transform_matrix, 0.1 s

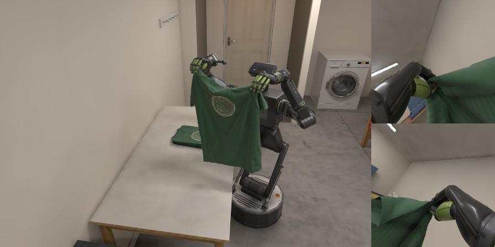R 549 -195 723, 82 7 -57, 57 4 82, 0, tips 18 50 121, 20 60 127, 4 49 123, -13 49 122, -27 51 109. L 553 194 695, 81 -14 -57, -57 10 -82, 0, tips 17 -47 121, 23 -59 127, 5 -55 125, -13 -49 122, -28 -51 109. Base. Camera 1665 769 1201, -63 -61 -49, -67 74 -6
right matrix: -0.078 0.572 0.817 0.549 0.997 0.038 0.069 -0.195 0.008 0.820 -0.573 0.723; gripper: 0.000; thumb: 0.018 0.050 0.121; index: 0.020 0.060 0.127; middle: 0.004 0.049 0.123; ring: -0.013 0.049 0.122; little: -0.027 0.051 0.109
left matrix: -0.171 -0.565 0.807 0.553 -0.985 0.104 -0.136 0.194 -0.008 -0.818 -0.575 0.695; gripper: 0.000; thumb: 0.017 -0.047 0.121; index: 0.023 -0.059 0.127; middle: 0.005 -0.055 0.125; ring: -0.013 -0.049 0.122; little: -0.028 -0.051 0.109
base: 0.000 0.000 0.000

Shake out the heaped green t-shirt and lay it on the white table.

right matrix: -0.079 0.572 0.816 0.552 0.997 0.041 0.068 -0.193 0.005 0.819 -0.574 0.722; thumb: 0.019 0.073 0.106; index: 0.020 0.035 0.116; middle: 0.004 0.046 0.120; ring: -0.013 0.050 0.122
left matrix: -0.171 -0.567 0.806 0.556 -0.985 0.103 -0.136 0.197 -0.006 -0.817 -0.576 0.694; thumb: 0.019 -0.072 0.107; index: 0.019 -0.035 0.116; middle: 0.005 -0.046 0.120
base: 0.000 0.001 -0.001
